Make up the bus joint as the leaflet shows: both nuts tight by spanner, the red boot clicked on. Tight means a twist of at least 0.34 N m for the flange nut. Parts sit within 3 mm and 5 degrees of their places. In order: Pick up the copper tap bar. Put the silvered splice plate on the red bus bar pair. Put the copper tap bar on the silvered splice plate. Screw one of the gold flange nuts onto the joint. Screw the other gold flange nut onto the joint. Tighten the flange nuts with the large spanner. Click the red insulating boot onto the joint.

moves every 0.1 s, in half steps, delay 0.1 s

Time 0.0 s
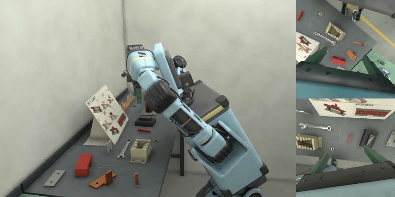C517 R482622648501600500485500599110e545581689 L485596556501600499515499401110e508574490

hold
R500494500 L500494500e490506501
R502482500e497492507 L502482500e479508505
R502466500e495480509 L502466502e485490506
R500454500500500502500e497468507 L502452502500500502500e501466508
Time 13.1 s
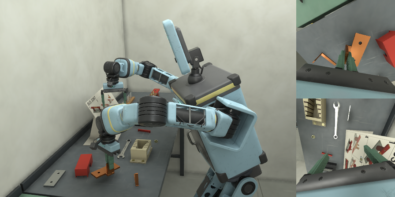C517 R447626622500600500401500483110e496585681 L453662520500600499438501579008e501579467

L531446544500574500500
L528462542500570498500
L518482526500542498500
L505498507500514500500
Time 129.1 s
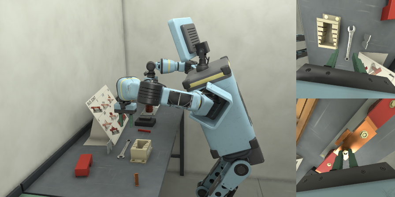C517 R503652772500600500579500561016e580601763 L467645591500600500404500527043e499579521

R500500500498618500500
R500500500498618500500
R500500500498620498500
R500500500498618500500e500494500
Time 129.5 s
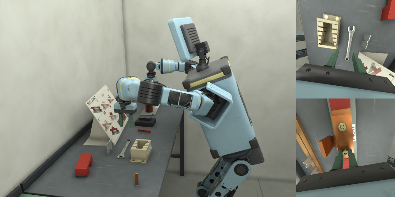C517 R503653772500600501598500479016e580600763 L467645591500600500404500527043e499579521

R500500500498618500500
R500500500498614500500
R500500500498576500500
hold
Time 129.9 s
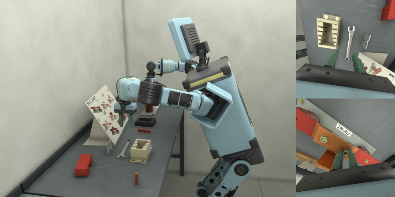C517 R503653772500600500548500412016e580600763 L467645591500600500404500527043e499579521

hold
R500500500500500500500
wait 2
R500500500500500500509
hold
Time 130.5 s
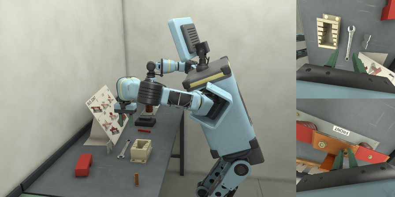C517 R503653772500600500536500407016e580600763 L467645591500600500404500527043e499579521

hold
hold
R500500500500494500500
R500500500500456500500
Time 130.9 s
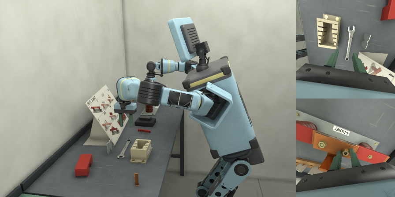C517 R503653772500600500536500407025e580600763 L467645591500600500404500527043e499579521

R500500500500412500500e500498500
R500500500502388500500
R500500500502382500500
R500500500502380502500e498498500
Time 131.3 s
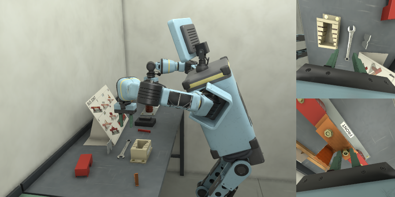C517 R503653772500600500585500447025e580600763 L467645591500600500404500527043e499580521

R500502500502382502500
R500498500502382502500
R500502500502382500500
R500500500502382500500e500496500
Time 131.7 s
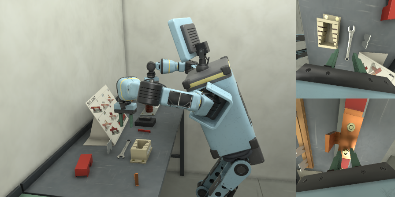C517 R503653772499600500595500531025e580601763 L467645591500600500404500527043e499579521

R500500500502382500500
R500498500502380500500
R500500500502380500500
R500502500502382500500e502500500
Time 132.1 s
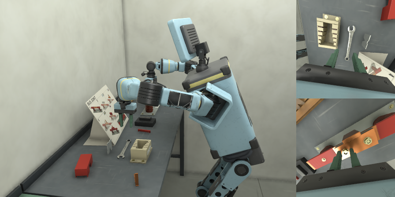C517 R503652772500600500537500593025e580601763 L467645591500600500404500527043e499580521

R500500500502382500500
R500498500502380500500
R500500500502382500500e502500500
R500500500500382502500
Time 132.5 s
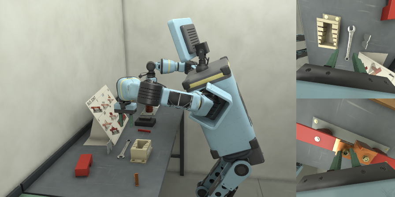C517 R503653772500600500453500588025e580601763 L467645591500600500404500527043e499580521

R500500500500382502500
R500502500502380500500e502500500
R500500500502380500500
R500498500502382502500
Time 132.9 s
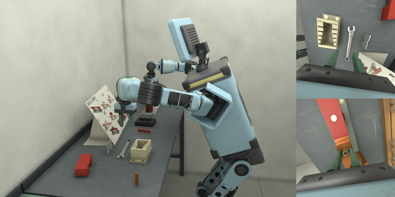C517 R503653772500600500402500520025e580601763 L467645591500600500404500527043e499580521

R500500500502382502500e502498500
R500502500502382500500
R500500500502388500500
R500502500502424500500
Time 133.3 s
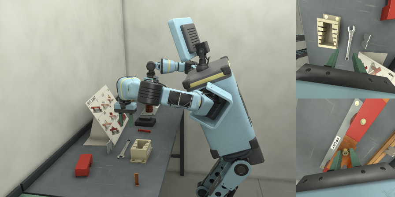C517 R503653772500600500421500439025e580601763 L467645591500600500404500527043e499579521

hold
hold
R500500500500500500500
hold
hold
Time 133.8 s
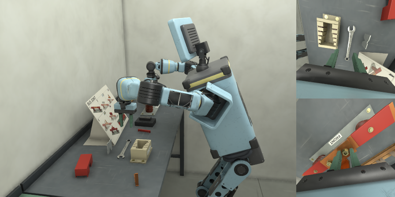C517 R503653772500600500437501422025e580602763 L467645591500600500404500527043e499579521

R500500500500500500489
hold
hold
hold
R500500500500506500500
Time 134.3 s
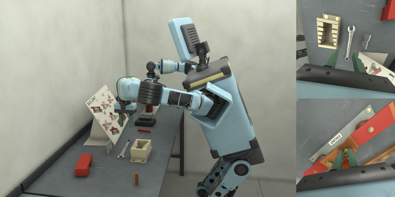C517 R503653772500600500437501422016e580602763 L467645591500600500404500527043e499579521

R500500500498544500500e502494500
R500500500498588500500
R500500500498612500500
R500500500498618500500
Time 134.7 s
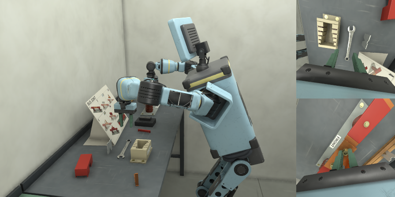C517 R503653772500600500416500446016e580601763 L467645591500600500404500527043e499579521

R500500500498620500500e498494500
R500500500498620500500
R500500500498618500500
R500500500498618498500
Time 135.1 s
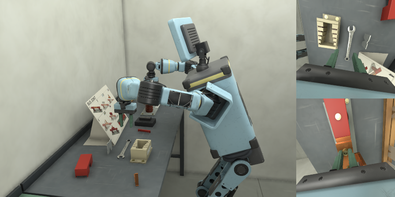C517 R503653772500600501404500530016e580601763 L467645591500600500404500527043e499579521

R500500500498620498500e496496499
R500500500498620500500
R500500500498618500500
R500500500498618500500
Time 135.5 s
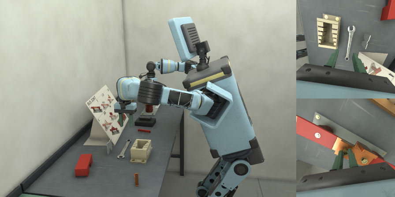C517 R503653772500600501461499592016e580601763 L467645591500600500404500527043e499579522

R500500500498618500500e498494500
R500500500496618501500
R500500500496620501500
R500500500498620498500
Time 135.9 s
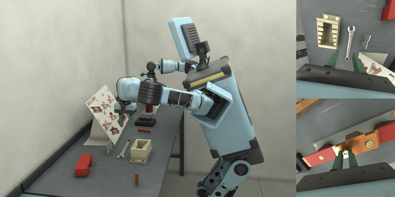C517 R503653772500600501545500589016e580600763 L467645591500600500404500527043e499579522

R500500500498618498500e500498500
R500500500498618500500
R500500500498618500500
R500500500498620500500e500496500
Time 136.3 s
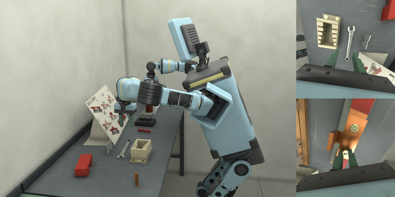C517 R503653772500600500597500522016e580601763 L467645591500600500404500527043e499580521

R500500500498618500500
R500500500498618500500
R500500500498618498500
R500500500498614498500e502496500
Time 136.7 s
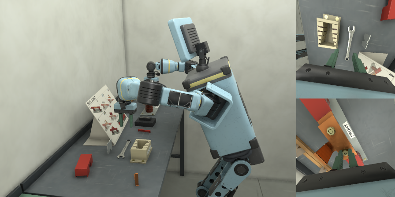C517 R503653772500600500580500440016e580601763 L467645591500600500404500527043e499579521

R500500500498576500500
hold
R500500500500504500500
R500500500500500500500
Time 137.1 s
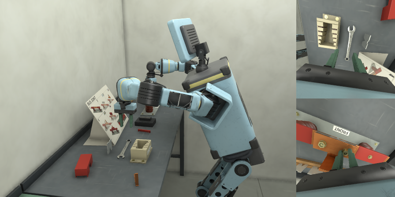C517 R503653772500600500536500407016e580600763 L467645591500600500404500527043e499580521

hold
R500500500500500500509
hold
R500500500500494500500
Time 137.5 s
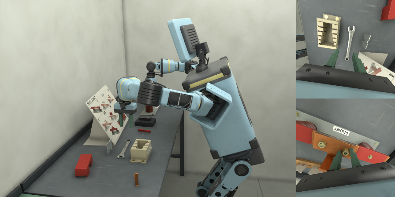C517 R503653772500600500536500407025e580600763 L467645591500600500404500527043e499580521

R500500500500456500500
R500500500502412500500
R500500500502388502500e500498500
R500500500502382502500
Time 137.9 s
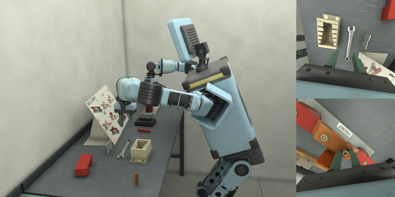C517 R503653772500600500571500430025e580601763 L467645591500600500404500527043e499580521

R500500500502380500500
R500504500502380500500
R498498500500382500500e502498500
R502500500502382500500
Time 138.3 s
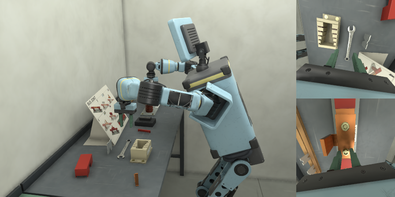C517 R503653772500600500599500510025e580601763 L467645591500600500404500527043e499580521

R500498500502382502500
R500498500502382502500e500498500
R500502502502382500500
R498500500502382500500
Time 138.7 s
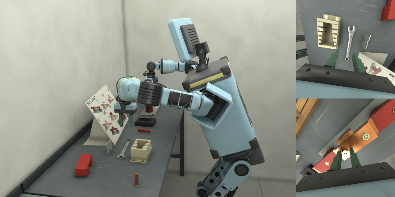C517 R503653772500600500557500582025e580601763 L467644591500600500404500527043e499580521

R500502500502380500500e500502500
R500500500502380500500
R500500500502382500500
R500500500502382502500e498496500
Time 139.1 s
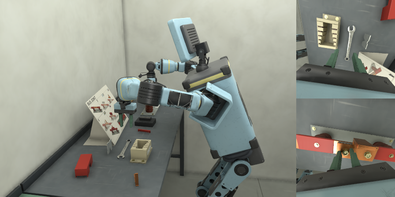C517 R503653772500600500473500596025e580601763 L467645591500600500404500527043e499580521

R500500500500382502500
R500498500502382500500
R502502500502382500500
R500500498502380502500e498496500
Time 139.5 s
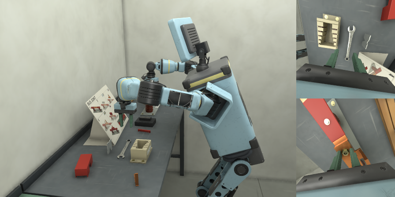C517 R503653772500600500409500541025e580601763 L467645591500600500404500527043e499579521

R500500500502382502500
R500498500502382502500
R500502500502382500500
R500500500502386500500
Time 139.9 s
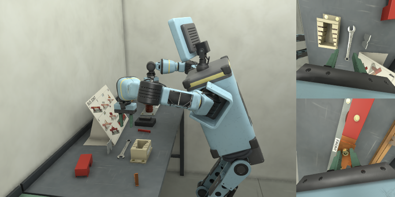C517 R503653772500600500410500457025e580601763 L467645591500600500404500527043e499579522

R500500500502424500500
R500500500500470500500
hold
R500500500
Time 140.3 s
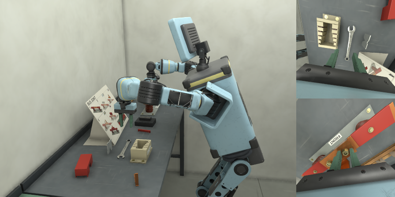C517 R503653771500600500438500422025e580602763 L467645591500600500404500527043e499579522

R500500500500500500489
hold
R500500500
hold
R500500500500506500500
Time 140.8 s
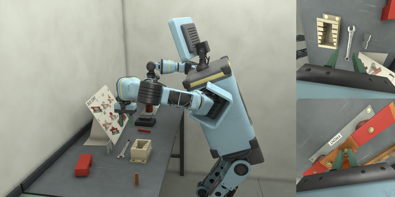C517 R503653772500600500438500422016e580602763 L467645591500600500404500527043e499579522

R500500500500544500500e500490500
R500500500500590500500
R500500500498614500500
R500500500498618500500
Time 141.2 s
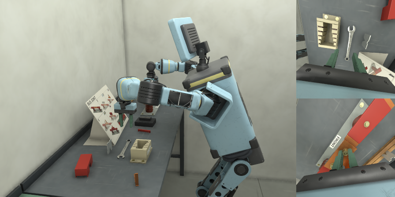C517 R503653772500600501416500446016e580601763 L467645591500600500404500527043e499579522

R500500500498618498500
R500500500498618498500e502496500
R500500500498620500500
R500500500498620500500
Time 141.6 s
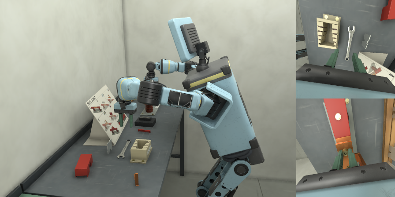C517 R503653772500600500404500529016e580601763 L467645591500600500404500527043e499579521

R500500500498618500500e500496500
R500500500498618498500
R500500500498618498500
R500500500498618500500
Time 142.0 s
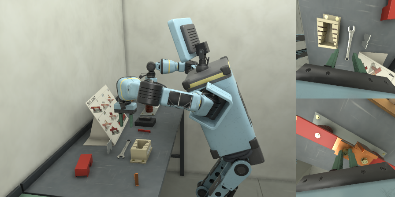C517 R503653772500600500461500592016e580601763 L467645591500600500404500527043e499580521

R500500500498620500500e502496500
R500500500498618500500
R500500500498618500500
R500500500498618500500
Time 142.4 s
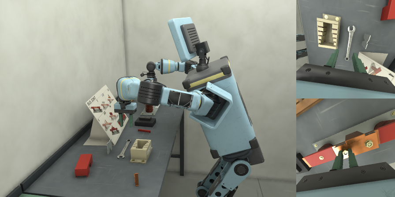C517 R503653772500600501546499589016e580601763 L467645591500600500404500527043e499579521

R500500500496620501500e498494500
R500500500496618501500
R500500500498618500500
R500500500498618498500
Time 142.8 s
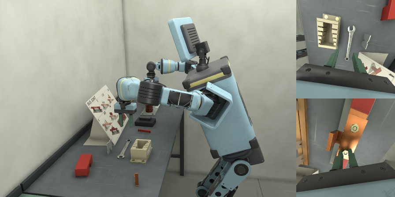C517 R503653772500600500597500522016e580600763 L467645591500600500404500527043e499579522

R500500500498620498500e500498500
R500500500498618500500
R500500500498618500500
R500500500498614498500e498494498
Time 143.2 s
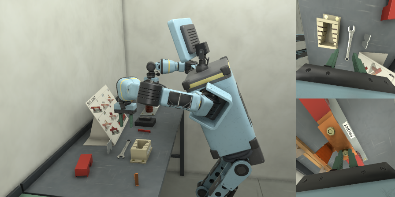C517 R503653772500600500580500440016e580601763 L467645591500600500404500527043e499580521

R500500500498574498500
R500500500500530500500
hold
hold
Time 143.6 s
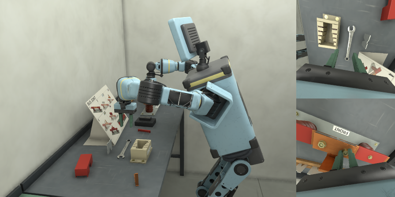C517 R503653772500600500536500407016e580600763 L467645591500600500404500527043e499579522

R500500500500498500509
hold
hold
hold
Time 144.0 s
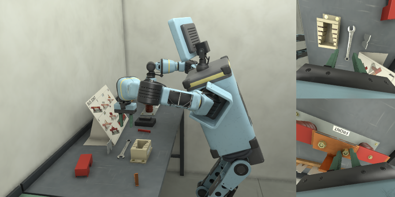C517 R503653772500600500536500407025e580600763 L467645591500600500404500527043e499579522

R500500500500494500500
R500500500500456500500
R500500500502412500500
R500500500502388500500
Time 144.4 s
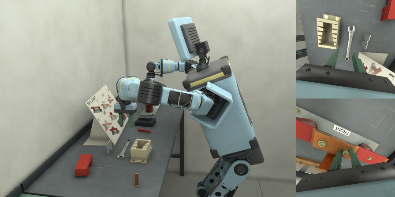C517 R503653772500600500548500412025e580600763 L467645591500600500404500527043e499579522

R500500500502382502500e502498502
R500500500500382502500
R500500500502382500500
R500496500502382500500
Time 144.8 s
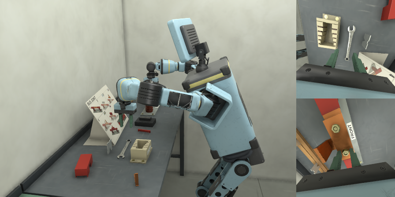C517 R503654772500600500597500478025e580601763 L467645591500600500404501527043e499580521

R500502500502382500500e498496498
R500502500502382500500
R498500500500380502500
R502506500502382500500
